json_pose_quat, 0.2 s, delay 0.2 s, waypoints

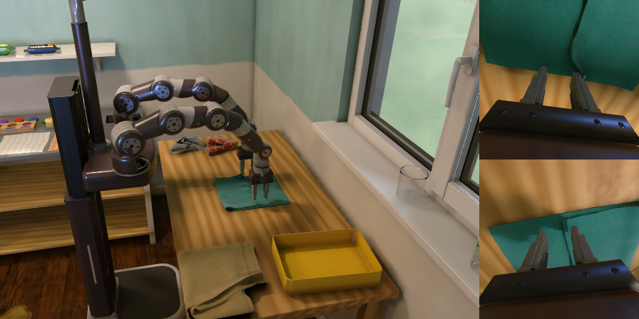R 570 -93 48, -1 1 -100, -100 -1 1, 40. L 572 126 46, -1 1 -100, -100 0 1, 40. Base. Camera 124 -1555 1074, 21 85 -49, 97 -23 1
{"right": {"position": [0.570, -0.093, 0.048], "rotation": [0.002, 0.710, -0.704, -0.006], "gripper": 0.040}, "left": {"position": [0.572, 0.126, 0.046], "rotation": [0.002, 0.708, -0.706, -0.006], "gripper": 0.040}, "base": [0.000, 0.000, 0.000]}

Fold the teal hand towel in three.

{"right": {"position": [0.572, -0.094, 0.068], "rotation": [-0.002, 0.710, -0.704, -0.008]}, "left": {"position": [0.574, 0.125, 0.066], "rotation": [0.001, 0.708, -0.706, -0.002]}, "base": [0.000, 0.000, 0.001]}
